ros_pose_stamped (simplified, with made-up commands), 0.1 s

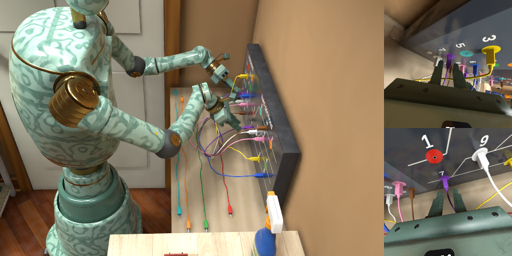R 601 34 86, 71 -5 -70, -9 -100 -2, 24. L 634 236 107, 67 -54 -51, -3 -70 71, 24. Base. Camera 257 -1037 1026, 11 74 -66, 99 -12 4
right_pose: {position: {x: 0.6009, y: 0.0338, z: 0.0860}, orientation: {x: 0.921, y: -0.046, z: 0.386, w: 0.010}}
right_gripper: {position: 0.0238}
left_pose: {position: {x: 0.6339, y: 0.2364, z: 0.1072}, orientation: {x: 0.859, y: 0.124, z: 0.339, w: 0.364}}
left_gripper: {position: 0.0238}
base: {forward: 0.0000, left: 0.0000, turn_left: 0.000}

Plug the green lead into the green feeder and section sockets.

right_pose: {position: {x: 0.5568, y: 0.0238, z: 0.0965}, orientation: {x: 0.915, y: -0.091, z: 0.392, w: 0.022}}
left_pose: {position: {x: 0.6141, y: 0.2409, z: 0.1109}, orientation: {x: 0.867, y: 0.148, z: 0.328, w: 0.345}}
base: {forward: 0.0002, left: 0.0000, turn_left: 0.000}
